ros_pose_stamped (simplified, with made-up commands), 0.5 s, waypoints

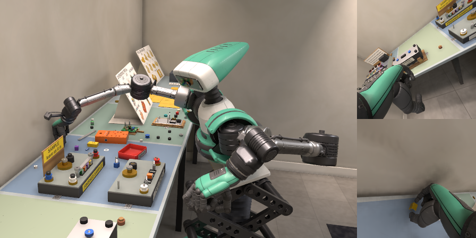R 737 -242 20, -1 0 -100, 57 -82 -1, 18, tips 15 24 124, 15 69 125, 6 43 74, -10 40 66, -22 39 59. L 284 580 167, 1 0 -100, -99 16 -1, 23, tips 16 -20 107, 17 -73 108, 6 -43 74, -10 -40 66, -22 -39 60. Base. Camera 509 1290 663, -19 -93 -33, -98 18 5
right_pose: {position: {x: 0.7372, y: -0.2421, z: 0.0199}, orientation: {x: -0.955, y: -0.296, z: 0.004, w: 0.003}}
right_gripper: {position: 0.0177}
right_thumb: {thumb_x: 0.0149, thumb_y: 0.0238, thumb_z: 0.1241}
right_index: {index_x: 0.0151, index_y: 0.0695, index_z: 0.1254}
right_middle: {middle_x: 0.0061, middle_y: 0.0435, middle_z: 0.0740}
right_ring: {ring_x: -0.0099, ring_y: 0.0403, ring_z: 0.0660}
right_little: {little_x: -0.0215, little_y: 0.0393, little_z: 0.0593}
left_pose: {position: {x: 0.2837, y: 0.5798, z: 0.1667}, orientation: {x: -0.648, y: 0.762, z: -0.003, w: 0.005}}
left_gripper: {position: 0.0234}
left_thumb: {thumb_x: 0.0163, thumb_y: -0.0200, thumb_z: 0.1068}
left_index: {index_x: 0.0166, index_y: -0.0734, index_z: 0.1077}
left_middle: {middle_x: 0.0062, middle_y: -0.0434, middle_z: 0.0742}
left_ring: {ring_x: -0.0101, ring_y: -0.0400, ring_z: 0.0663}
left_little: {little_x: -0.0217, little_y: -0.0387, little_z: 0.0598}
base: {forward: 0.0000, left: 0.0000, turn_left: 0.000}

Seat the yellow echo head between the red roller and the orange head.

right_pose: {position: {x: 0.7364, y: -0.2419, z: 0.0145}, orientation: {x: -0.955, y: -0.296, z: 0.003, w: 0.002}}
right_gripper: {position: 0.0107}
right_thumb: {thumb_x: 0.0149, thumb_y: 0.0288, thumb_z: 0.1241}
right_index: {index_x: 0.0151, index_y: 0.0647, index_z: 0.1255}
right_middle: {middle_x: 0.0061, middle_y: 0.0434, middle_z: 0.0740}
right_ring: {ring_x: -0.0100, ring_y: 0.0403, ring_z: 0.0662}
right_little: {little_x: -0.0213, little_y: 0.0393, little_z: 0.0594}
left_pose: {position: {x: 0.2834, y: 0.5799, z: 0.1667}, orientation: {x: -0.648, y: 0.762, z: -0.003, w: 0.005}}
left_gripper: {position: 0.0230}
left_thumb: {thumb_x: 0.0158, thumb_y: -0.0201, thumb_z: 0.1068}
left_index: {index_x: 0.0165, index_y: -0.0736, index_z: 0.1079}
left_middle: {middle_x: 0.0062, middle_y: -0.0436, middle_z: 0.0739}
left_ring: {ring_x: -0.0101, ring_y: -0.0399, ring_z: 0.0662}
left_little: {little_x: -0.0214, little_y: -0.0386, little_z: 0.0598}
base: {forward: 0.0002, left: -0.0001, turn_left: 0.000}
